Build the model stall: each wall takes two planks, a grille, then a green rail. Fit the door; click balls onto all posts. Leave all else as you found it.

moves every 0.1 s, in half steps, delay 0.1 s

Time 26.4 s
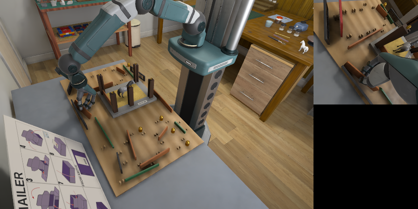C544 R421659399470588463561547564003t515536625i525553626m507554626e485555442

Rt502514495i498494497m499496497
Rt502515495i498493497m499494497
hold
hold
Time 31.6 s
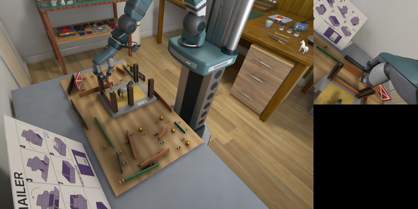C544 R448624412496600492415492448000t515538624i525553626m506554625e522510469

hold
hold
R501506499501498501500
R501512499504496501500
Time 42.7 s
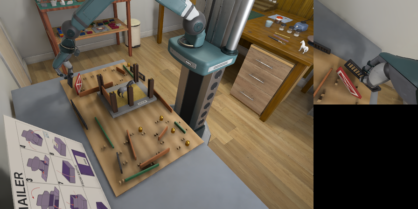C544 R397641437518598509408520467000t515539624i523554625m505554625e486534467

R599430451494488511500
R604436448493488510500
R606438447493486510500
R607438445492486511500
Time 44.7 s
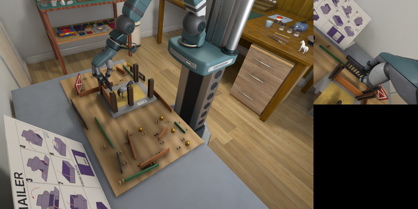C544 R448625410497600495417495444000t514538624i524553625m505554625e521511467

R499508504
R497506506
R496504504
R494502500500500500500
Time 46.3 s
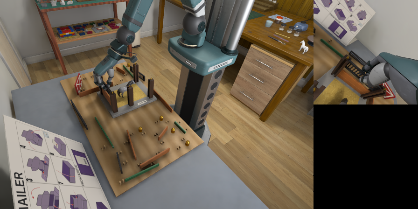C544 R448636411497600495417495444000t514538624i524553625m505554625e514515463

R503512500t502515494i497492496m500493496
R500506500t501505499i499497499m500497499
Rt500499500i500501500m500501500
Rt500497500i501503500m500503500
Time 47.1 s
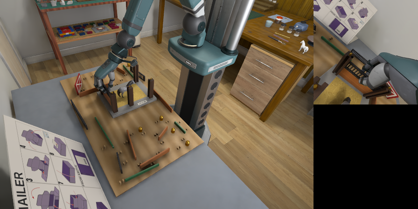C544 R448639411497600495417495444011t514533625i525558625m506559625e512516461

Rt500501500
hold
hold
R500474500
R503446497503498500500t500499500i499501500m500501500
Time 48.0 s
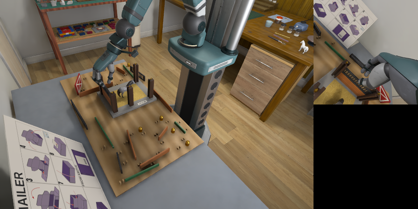C544 R449627408496600501423498437015t515532625i523562625m507562625e520511466

R532486447534440505500
R533496446534438505500
R533500446533438504500
R535502445531438505500
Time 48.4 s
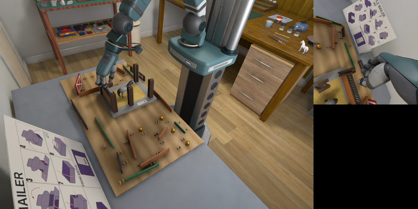C544 R455622398486596524459516410016t515532625i523562625m507562625e521512460

R536502446530438504500
R536502449528436505500
R536502449527436504500
R536502449525436503500
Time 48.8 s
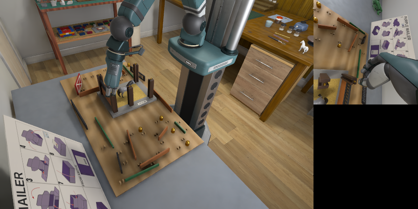C544 R461622389472590533496533406016t515532625i523562625m507562625e521515455

R535502450525436503500
R535502453524434501500
R535500453524434501500
R535500453523434500500
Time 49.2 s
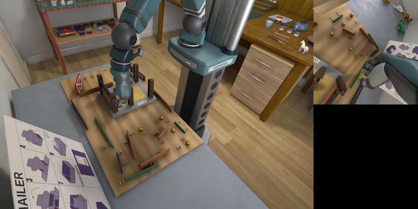C544 R468622377452582531541552425016t515532625i523562625m507562625e521521444

R533500452521434498500
R533502452521434498500
R532502453520434497500
R531504454518432496500
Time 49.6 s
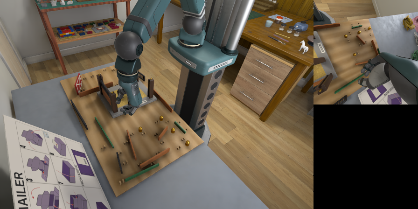C544 R473622368442579520567560456016t515532625i523562625m507562625e521525437

R531512454517432494500
R531524454518434493500
R528544457517440491500
R522564463514450491500
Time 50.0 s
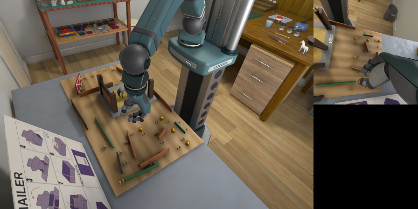C544 R480624357440580501580560501016t515532625i523562625m507562625e522533428

R514578474508464494500
R508584486504478496500
R506576494501490499500
R501560499
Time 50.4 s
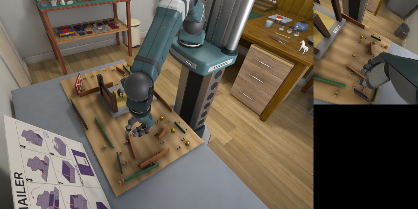C544 R484640351445583491579555528016t515532625i523562625m507562625e521545420

R500532500
R499510501
hold
hold
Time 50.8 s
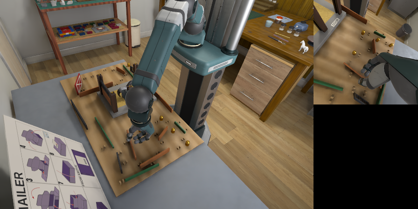C544 R484648351446583491579555529016t515532625i523562625m507562625e520549417

R499484501497510503500t500497500i500503500m500503500
R499472501492524506500
R497476503486542509500
R496490504480556509500
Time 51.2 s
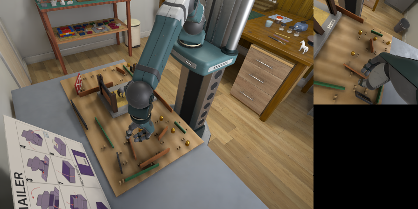C544 R484644351443582494580558518020t515529625i523564625m507565625e521546419

R494496506477564509500
R494496506475566506500
R494496506475566503500
R494496506473566502500
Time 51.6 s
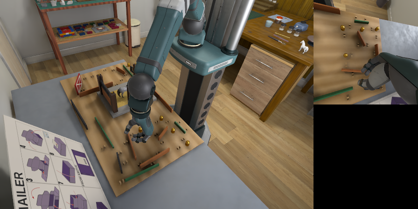C544 R482643353439579510572560466021t514529625i523565625m507565625e522538424

R493494507473566499500
R492494506470566496500
R492494506470566493500
R492494506469564492500
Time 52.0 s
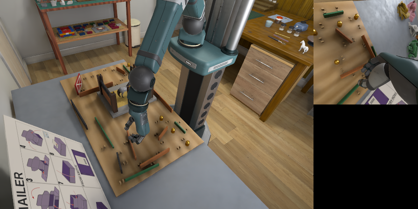C544 R481642355449583521546547425021t515529625i523565625m507565625e521533429

R492494509469564489500
R490496510467562488500
R490494510466562486500
R490494510464560485500
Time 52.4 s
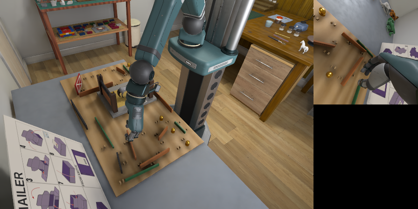C544 R479642356466592519510524403022t515529625i523565625m507565625e521528434

R492494511463560481500
R490496513462558479500
R490496513460556478500
R489496514460554478500
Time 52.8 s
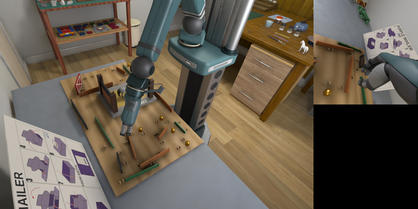C544 R478641358483598506474501403022t515529625i523565625m507565625e521525437

R489502514459550476500
R490512513462544476500
R494532509473530485500
R497544506486516492500
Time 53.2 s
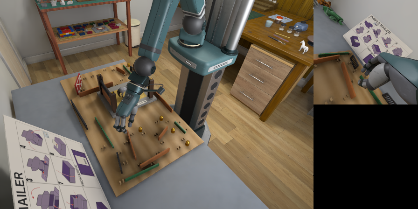C544 R477642360497598482442483420022t515529625i523565625m507565625e520524439

R497534503
hold
hold
hold
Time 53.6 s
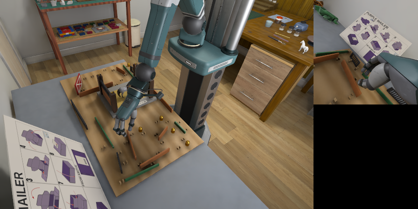C544 R477647360498598478438481423022t514529625i523565625m507565625e517528436

R507514493503494503500t501498500i500502500m500502500
R514526489504488507500
R514534489504488507500
R508532494504492504500
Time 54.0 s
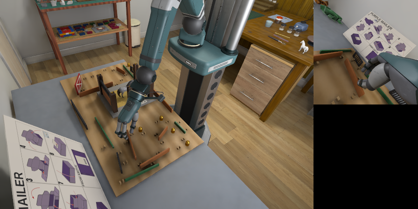C544 R479652358496598480444481419025t515527625i523567625m507567625e517531433

R504530499
R501526499
R501516499
hold
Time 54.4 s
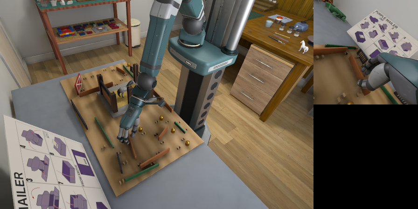C544 R479657358495598482445482418025t515527625i523567625m507567625e516534431

hold
Rt500506500i500496500m500495500
hold
Rt500506500i500496500m500495500
Rt500505500i500496500m500495500
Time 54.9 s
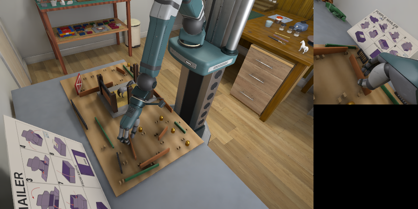C544 R479657358495598481445482418017t515532625i523564625m507563625e516534431

Rt500505500i500496500m500495500
Rt500505500i500495500m500495500
Rt500506500i500495500m500495500
Rt500501500i501500500m500495500
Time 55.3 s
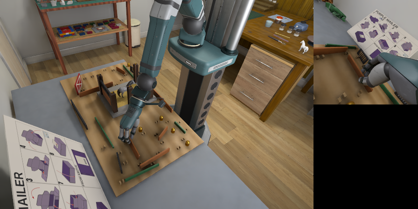C544 R479657358495598481445482418008t516536625i524560626m507557625e516534431

Ri500501500m500495500
Rt500505498i500497499m500500499
Rt500511497i499494498m500499498
Rt501516495i499492498m499496497
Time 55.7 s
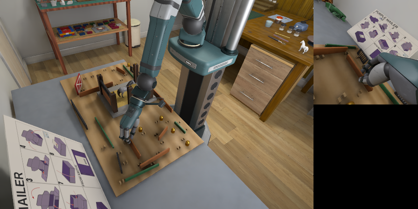C544 R479657358495598481445482418006t516536625i524560626m507553625e516534431

Rt501516495i498492498m499492497
Rm499492496
hold
hold
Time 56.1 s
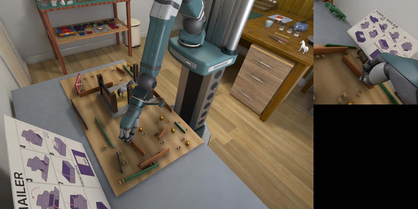C544 R479657358495598481445482418001t515540624i524558626m506555625e516534431

R501476501t502519492i499491496m499490495
R503452506t503520492i499490496
R512438525t503521492m499489495
R523442545
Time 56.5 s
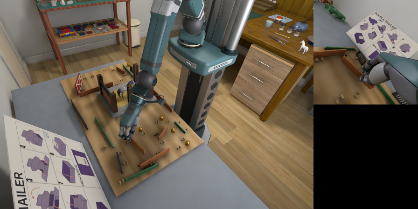C544 R480653358495598481445482418001t515540624i524557625m506555625e517531433

R526458551
R523476545500500500500
R513490527
hold
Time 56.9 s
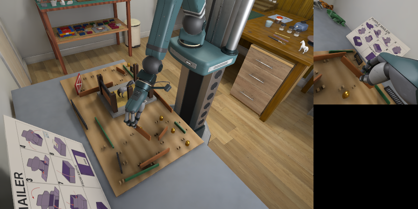C544 R485643368495598481445481419000t515540625i524557625m506555625e522521442

hold
hold
B499500500
B493500500
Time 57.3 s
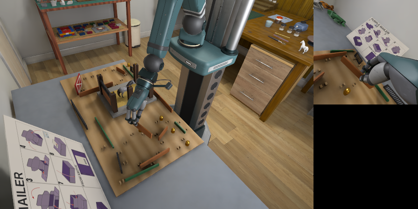C544 R485643369495598481445482419000t515540625i524557625m506555625e522521443

B484500500
B481500500
B487500500
B496500503
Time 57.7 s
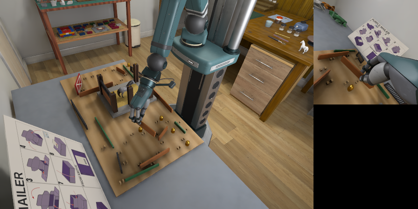C544 R490643372495598481445481419000t515540625i524557625m506555625e528521446

B501500509
B501500517
B500500524
R503500500 B500500531
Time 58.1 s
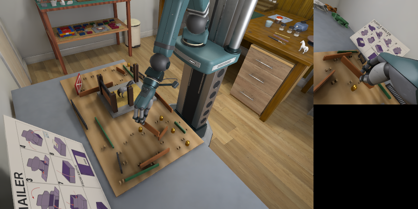C544 R494643370496598481448482417000t515540625i524557625m506555625e530521444

B500500538
B500500544
B500500550
B500500556
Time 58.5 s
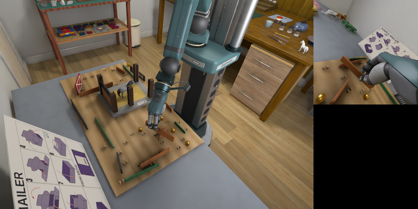C544 R510643362498598481458482411000t515540625i524557625m506555625e537521440

B500500561
R501498499 B500500566
Ri497490496m500488493 B500500571
B500500575
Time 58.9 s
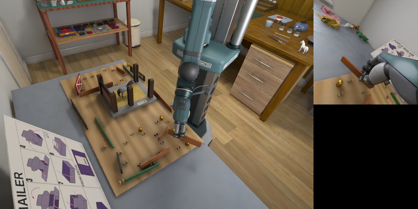C544 R532643355501598481472482406000t515540625i524557625m506555625e545521437

R501500501 B500500578
B500500581
B500500584
B500500586
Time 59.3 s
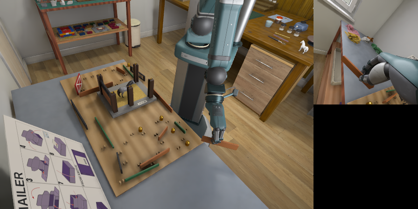C544 R569643351506598481497482402000t516540625i523557625m509554625e564521434

B500500588
B500500589
B500500589
B500500587
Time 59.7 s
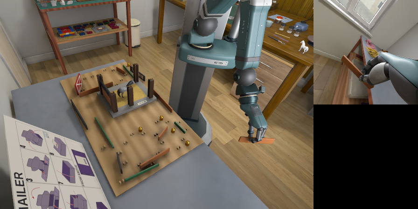C544 R602643356510598483519482403000t516540625i523557625m509554625e577521435

B500500586
B500500585
B500500583
B500500580
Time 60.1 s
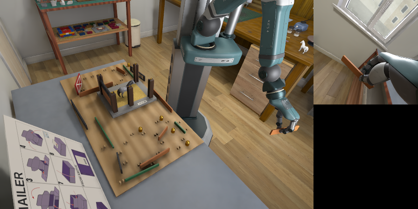C544 R637643370514598486542482411000t516540625i523557625m509554625e592521439

B500500577
B500500573
B500500568
R500500500 B500500563
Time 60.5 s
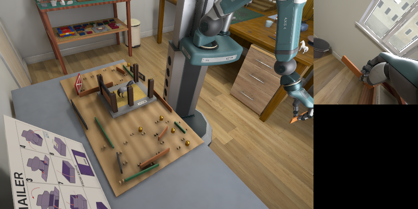C544 R667643391517598490563482424000t516540625i523557625m509554625e608521449

Ri499491497 B500500558
B500500552
B500500546
B500500540
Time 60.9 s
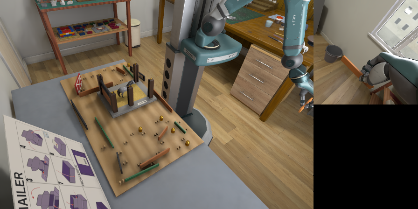C544 R682643407518598493573482434000t516540625i524557625m509554625e614521454

R499500499 B500500533
B500500526
B500500519
B500500512
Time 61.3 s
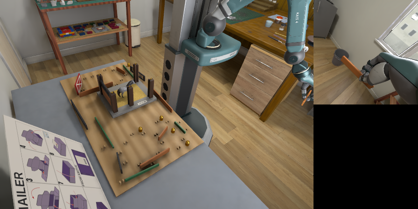C544 R690643419519598494579482442000t516540625i524557625m509554625e618521459

R499500499 B499500505
B491500501
B477500500
B462500500
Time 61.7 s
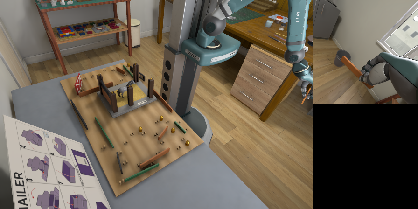C544 R691644423518598495581482444000t516540625i524557625m509554625e617521464

B450500500
B443500500
B442500500
B447500500
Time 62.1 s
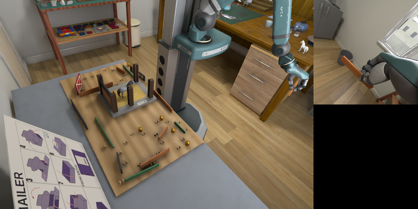C544 R679643441519598495581482444000t516540625i524557625m509554625e604521482

R501500499 B457500500
B471500500
B487500500
hold
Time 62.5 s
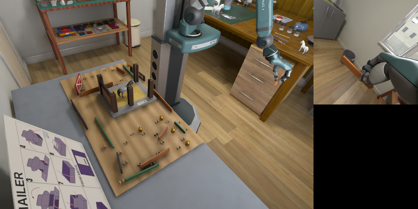C544 R670643454519598494581481444000t516540625i524557625m509554625e597521492

hold
hold
Ri498492497m496488493
hold
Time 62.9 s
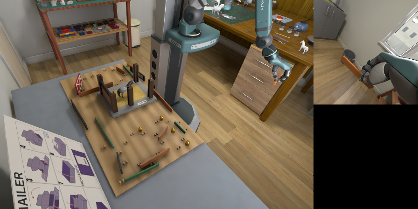C544 R670643454519598495581482444000t516540625i524557625m509554625e597521493

hold
Rm501490495
hold
hold
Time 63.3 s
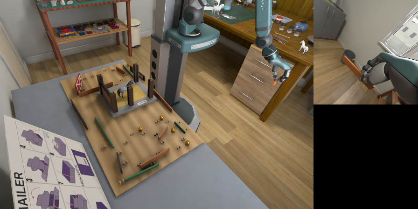C544 R670643454519598495581482444000t516540625i524557625m504553624e597521493

R500474500
R497444500
R489420500500502500500
R477414497t500520492
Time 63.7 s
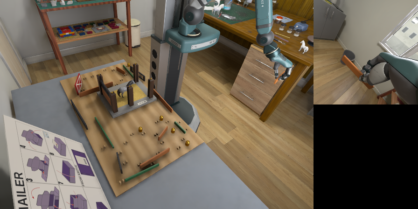C544 R670638454519598495581482444000t517540625i524557625m506554625e593518495

R459418496501506501500
R435428495501508501500
R407448492501512501500
R387468490501516501500
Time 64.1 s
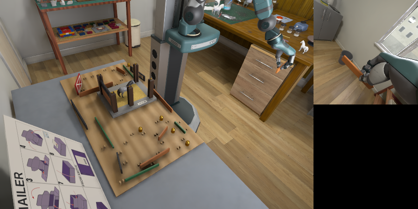C544 R659620454518598494578482440000t516540625i524557625m506554625e573507505

R375486490503520503500
R371496489504522504500
R371502486510524513500
R373502484519528521500
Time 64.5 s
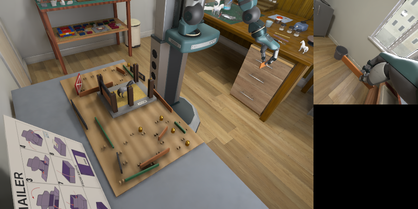C544 R637617453516598494570484430000t516540625i524557625m506554625e561504512

R371502483524530524500
R370500481527532524500
R368500480527534521500t499520492
R368500480526538520500
